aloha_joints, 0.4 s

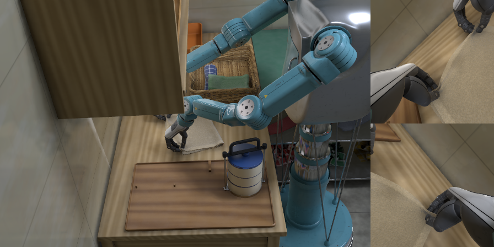R joints 60 -5 -44 14 34 -42 8, 607 -122 16, -19 -3 -98, 97 16 -20, 7, tips 16 40 120, 21 59 123, 4 65 124. L joints 53 9 -71 56 31 -61 55, 542 79 19, -22 -1 -97, -97 -5 22, 2, tips 16 -41 122, 21 -58 125, 4 -57 124. Torso joints 405. Base. Camera 410 1417 1221, 6 -78 -63, -100 -2 -7
[0.927, 0.163, -1.244, 0.978, 0.537, -1.067, 0.964, 0.02, 0.016, -0.041, 0.122, 0.021, -0.058, 0.125, 0.004, -0.057, 0.124, 1.048, -0.079, -0.776, 0.237, 0.586, -0.726, 0.133, 0.08, 0.016, 0.040, 0.120, 0.021, 0.059, 0.123, 0.004, 0.065, 0.124, 0.405, 0.000, 0.000, 0.000]

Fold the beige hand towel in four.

[0.928, 0.164, -1.244, 0.983, 0.537, -1.070, 0.965, 0.00, 0.017, -0.052, 0.118, 0.021, -0.047, 0.121, 0.004, -0.054, 0.123, 1.033, -0.042, -0.862, 0.322, 0.631, -0.766, 0.185, 0.00, 0.017, 0.046, 0.119, 0.021, 0.054, 0.122, 0.004, 0.060, 0.123, 0.404, 0.000, 0.000, 0.000]
